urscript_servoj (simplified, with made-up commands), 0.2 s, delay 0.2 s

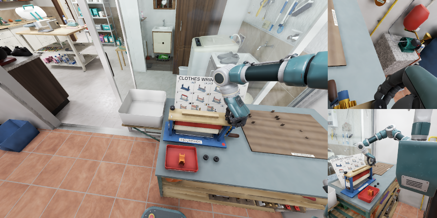R joints 121 30 -141 88 116 -97 171, 508 -256 199, 0 0 -100, -69 -73 0, 19, tips 15 29 125, 24 62 125, 6 63 125, -10 43 56, -22 42 51. Torso joints 781. Base. Camera 135 8 623, 69 10 -72, 14 -99 0
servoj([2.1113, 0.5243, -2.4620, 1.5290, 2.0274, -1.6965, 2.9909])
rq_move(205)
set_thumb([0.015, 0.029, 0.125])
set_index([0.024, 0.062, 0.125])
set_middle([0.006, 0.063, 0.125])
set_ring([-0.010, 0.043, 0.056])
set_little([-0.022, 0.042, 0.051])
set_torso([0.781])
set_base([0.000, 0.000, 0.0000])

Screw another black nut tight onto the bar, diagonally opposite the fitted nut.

servoj([2.1105, 0.6594, -2.3297, 1.7895, 1.6182, -1.6783, 2.6667])
rq_move(186)
set_thumb([0.015, 0.025, 0.125])
set_index([0.024, 0.066, 0.125])
set_middle([0.007, 0.068, 0.125])
set_ring([-0.011, 0.042, 0.057])
set_little([-0.021, 0.041, 0.051])
set_torso([0.780])
set_base([0.000, 0.000, 0.0003])
